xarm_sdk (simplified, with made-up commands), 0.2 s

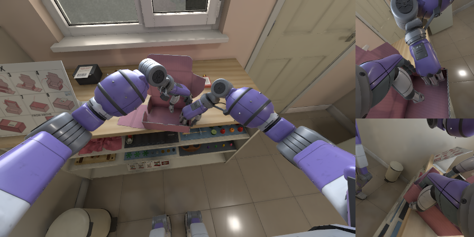R 433 -95 886, 0 7 -100, -10 99 7, 11, tips 15 33 125, 21 60 126, 4 57 125, -13 57 122. L 489 -58 954, -2 5 -100, -39 92 6, 69, tips 15 -5 125, 21 -89 126, 4 -89 126, -12 -89 121. Base. Head -6 54. Camera 113 -8 1391, 58 -6 -81, -10 -99 0
right.set_servo_cartesian([432.9, -95.2, 885.9, 175.9, 0.2, -174.2])
right.set_gripper_position(94)
right.move_thumb(14.7, 32.9, 124.9)
right.move_index(21.0, 59.6, 125.8)
right.move_middle(3.9, 57.4, 125.4)
right.move_ring(-12.9, 56.8, 121.8)
left.set_servo_cartesian([488.5, -58.2, 954.4, 176.8, -0.1, -157.1])
left.set_gripper_position(607)
left.move_thumb(14.9, -5.4, 124.6)
left.move_index(21.0, -88.6, 125.9)
left.move_middle(4.4, -89.4, 125.9)
left.move_ring(-12.4, -88.8, 121.5)
base.move(0.0, 0.0, 0.0)
head.move(-6.0, 54.1)

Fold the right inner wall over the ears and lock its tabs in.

right.set_servo_cartesian([432.6, -95.2, 884.8, 175.9, 0.1, -174.2])
right.set_gripper_position(82)
right.move_thumb(14.7, 32.3, 124.8)
right.move_index(21.0, 59.1, 125.5)
right.move_middle(3.9, 52.4, 125.4)
right.move_ring(-12.9, 50.8, 121.8)
left.set_servo_cartesian([488.5, -58.2, 956.4, 176.8, -0.2, -157.0])
left.set_gripper_position(609)
left.move_index(21.0, -88.8, 125.9)
left.move_middle(4.2, -89.9, 125.9)
left.move_ring(-12.5, -88.7, 121.4)
